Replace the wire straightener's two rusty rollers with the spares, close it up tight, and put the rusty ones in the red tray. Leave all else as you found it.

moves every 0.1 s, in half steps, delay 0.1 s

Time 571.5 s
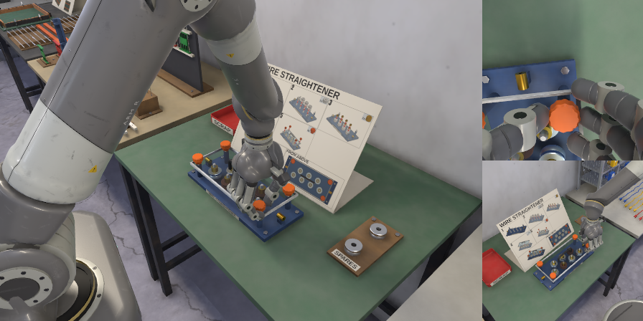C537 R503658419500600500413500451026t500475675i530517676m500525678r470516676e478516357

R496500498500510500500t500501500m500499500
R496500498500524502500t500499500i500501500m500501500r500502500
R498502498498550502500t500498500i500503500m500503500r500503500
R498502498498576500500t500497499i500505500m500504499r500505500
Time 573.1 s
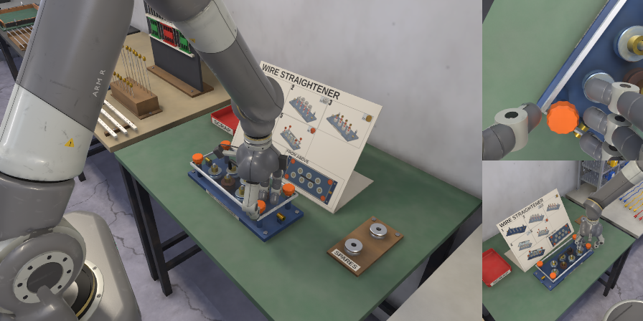C537 R502658419500600500553500585041t500467676i530530678m500531678r470530678e460512373

R500500498500616500500
R500500498500616500500
R500500500500616500500
R500500500500616500500
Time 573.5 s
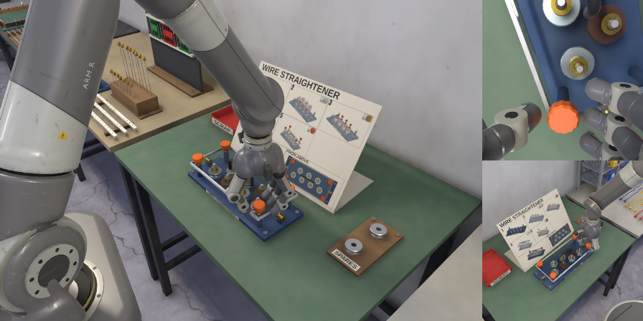C537 R503658419500600500599500511041t500467676i530530678m500531678r470530678e453513378

R500500500500616500500
R500500500500616500500
R500500500500616500500
R500500500500616500500
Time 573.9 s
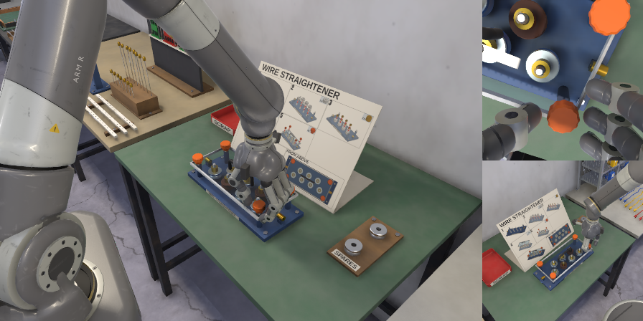C537 R503658419500600500571501429041t500467676i530530678m500531678r470530678e447515384

R500500500498616500500e458518538
R500500500498618500500
R500500500500616500500
R500500498500616498500
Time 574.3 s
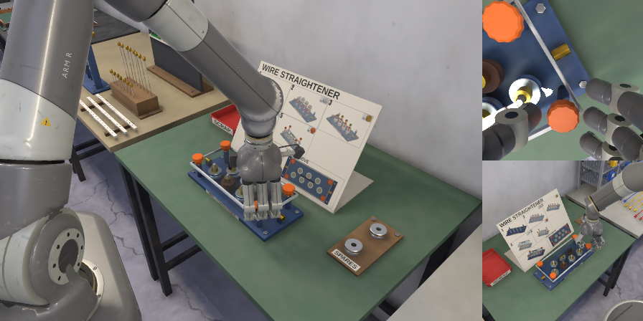C537 R503658419499600500488500401041t500467676i530530678m500531678r470530678e438519392

R500500500500616500500
R498502502500616500500
R500502500498616500500
R500500498498608500500
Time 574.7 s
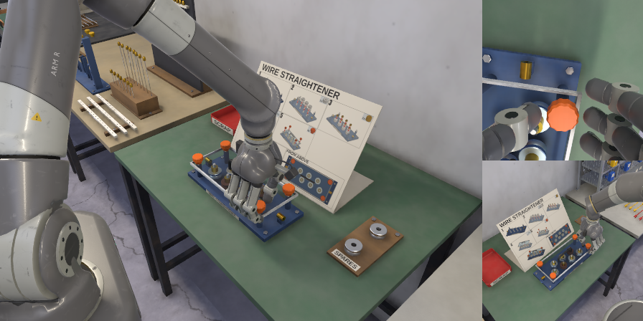C537 R502658419500600500415500447041t500467676i530530678m500531678r470530678e428526401

R500500500500566500500
R500500500500522500500
R502500498
hold
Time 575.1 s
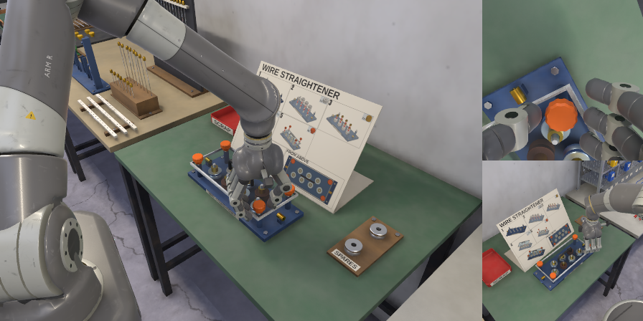C537 R502658419500600500401500486041t500467676i530530678m500531678r470530678e425529404

Rt500504500i500496500m500496500r500497500
Rt500512500i500488500m500488500r500489500
Rm500488500
Rt500503499i500499499m500498499r500499500
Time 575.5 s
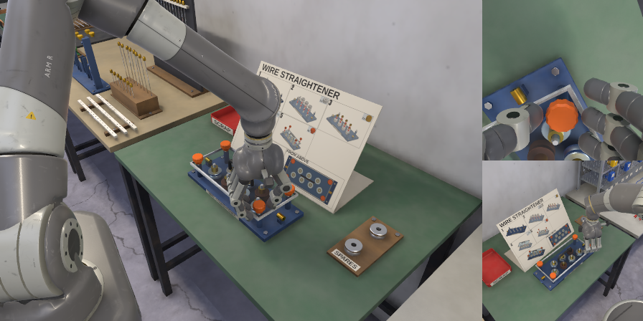C537 R503658419500600500401500485029t500472676i530524678m500525678r470524678e425529404

Rt500506497i500501499m500498498r500501499
Rt500510496i500500499m500495498r500500499
R500500500500494500500i500497499r500497499
R498500498500462500500t500510497i500496499m500493498r500496499
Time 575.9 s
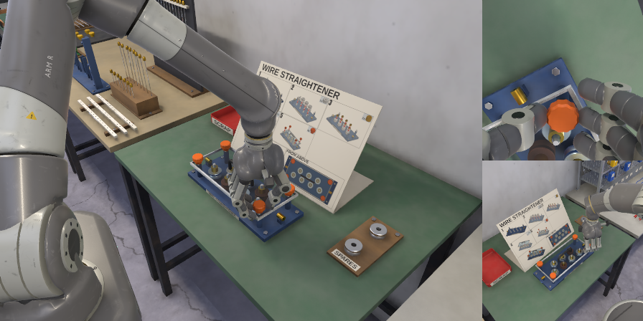C537 R503658419500600500401500485027t500474675i530522677m500525678r470522677e425529404

R498498498500424500500t500510497m500492498
R498498498500400500500i500498500
R498500498500388500500i500498500
R498500498500382500500r500499500
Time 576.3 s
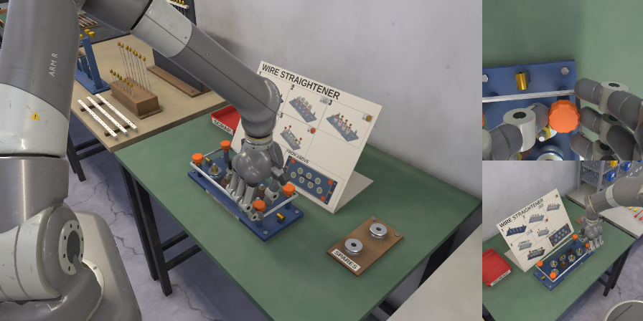C537 R503658419500600500427500432027t500475675i530519676m500525678r470519676e433522397

R498498498500380500500
R500498498500382500500t500510497m500491498r500499500
R500500498500382500500
R500498498500380502500r500499500
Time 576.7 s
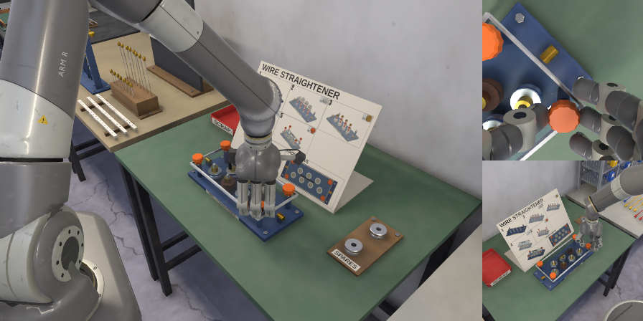C537 R503658419500600500508500400026t500475675i530518676m500525678r470519676e441517389

R500498498500382502500
R502500498502382500500i500499500
R502498498502382500500m500490497
R502500500500382500500
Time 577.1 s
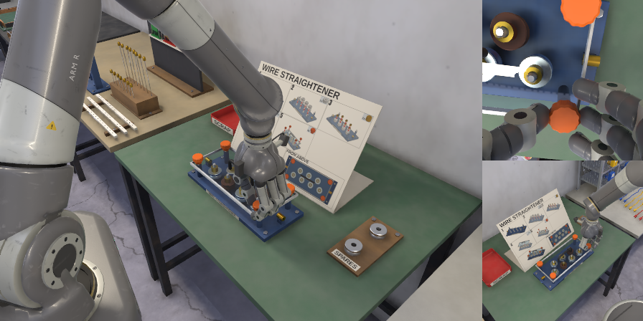C537 R502658419500600500583500445026t500476675i530517676m500526678r470518676e449514382

R502500500500382502500
R502498500500382502500
R502500502502384500500
R502500502502384500500
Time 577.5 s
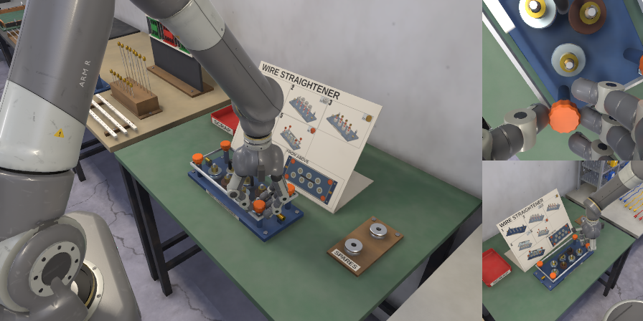C537 R502658419500600500595500531026t500476675i530517676m500525678r470518676e456512376

R500498502500382502500
R500500504500382502500
R500500504500384500500
R498498504500384500500
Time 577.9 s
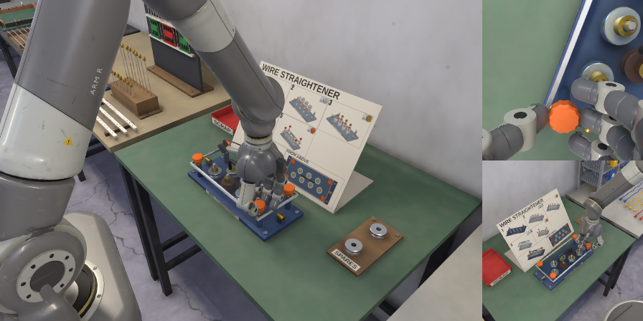C537 R503658419500600500535500594026t500476675i530517676m500525678r470518676e462512370

R498500504500382500500
R498500502500386500500
R496500502500388502500t500510497
R496500502500388502500
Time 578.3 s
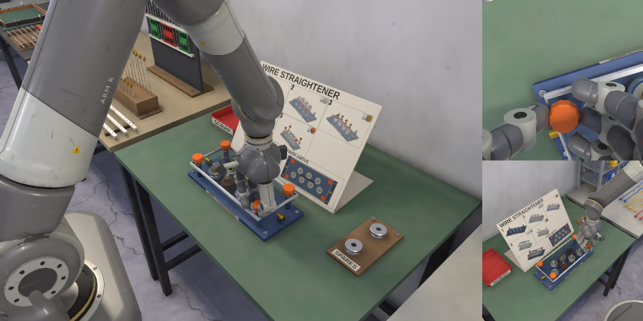C537 R503657419501600500450500587026t500475675i530517676m500525678r470518676e469513365

R496500502500388500500
R496500502500390500500
R496500500500390500500e522506482
R496500500500388500500
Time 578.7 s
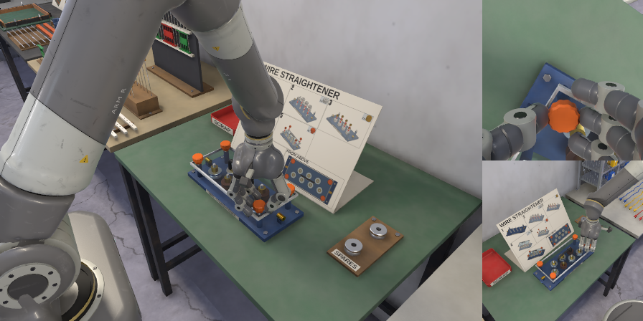C537 R503657419500600500402500519026t500475676i530517676m500525678r470518676e474514360

R496500500500388500500
R496500500500418500500
R496500500500464500500
hold
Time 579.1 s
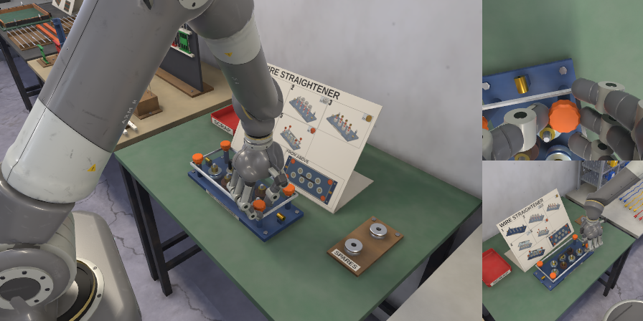C537 R503657419500600501412501452026t500475676i530517676m500525678r470518676e478515357

hold
R500500500500500500500
hold
hold
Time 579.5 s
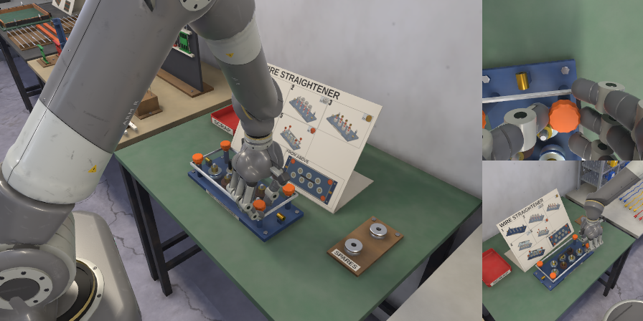C537 R503657419501600500413501450026t500476676i530517676m500526678r470518676e478516357

hold
R498500498500508500500t500508497m500491498r500499500
R496500498500518502500t500503499m500497499
R496500498500542502500t500499500i500501500m500501500r500501500
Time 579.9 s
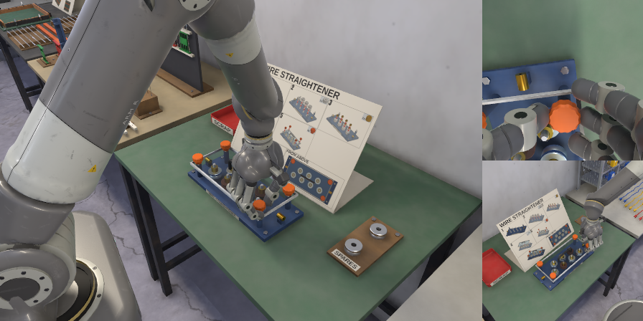C537 R503657419500600501410500456027t500475676i530517676m500526678r470517676e478515357

R496500498500568500500t500498500i500502500m500502500r500503500
R496500498498592500500t500497500i500504500m500504500r500505500
R498500498498606500500t500497500i500505500m500505500r500505500
R500500498500612500500t500495500i500510501r500508501
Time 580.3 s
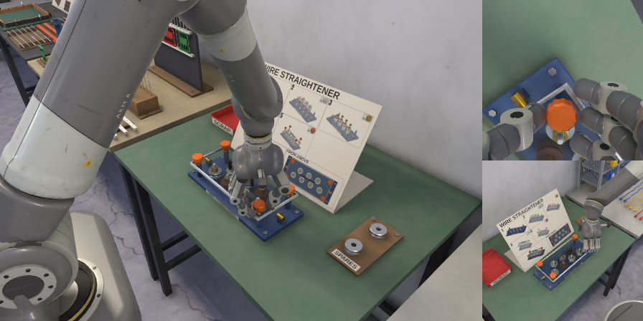C537 R503657419500600500402500519035t500471676i530520676m500529678r470521676e474514361

R500500500500612500500t500495500i500509502m500501500r500508502
R500500500500612500500i500508502
R502500500500612500500t500499500i500504501r500504501
R500500500500614500500i500502500
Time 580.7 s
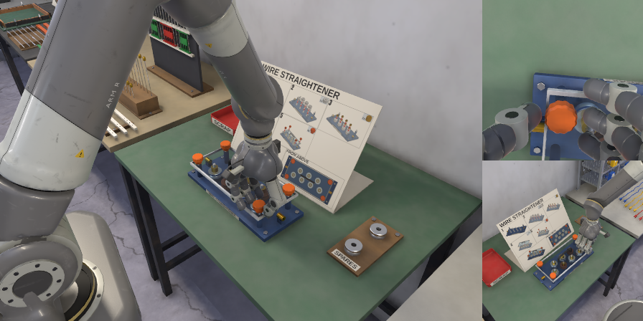C537 R503658419500600500451500587040t500467676i530529678m500530678r470529678e468513365

R500498500500616500500r500502500
R500498500500616500500
R500500500500616500500
R500500500500616500500
